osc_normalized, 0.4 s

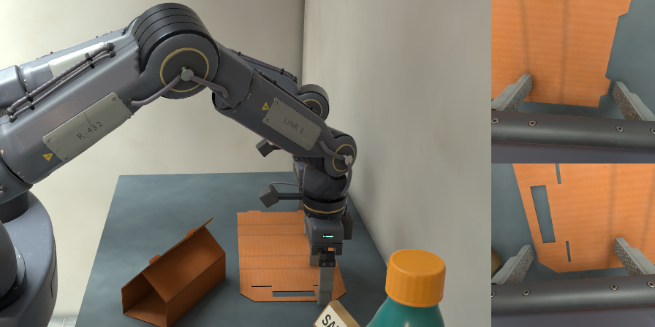R 592 -149 13, 0 2 -100, 25 97 2, 110. L 655 77 13, -1 -2 -100, 25 97 -2, 110. Base. Camera 209 -1032 581, 26 90 -36, 96 -28 0

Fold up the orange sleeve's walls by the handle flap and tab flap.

[0.013, 0.042, 0.022, -0.051, 0.015, -0.004, -1.00, -0.013, -0.040, 0.021, 0.039, -0.010, 0.003, -1.00, 0.000, 0.000, 0.000]
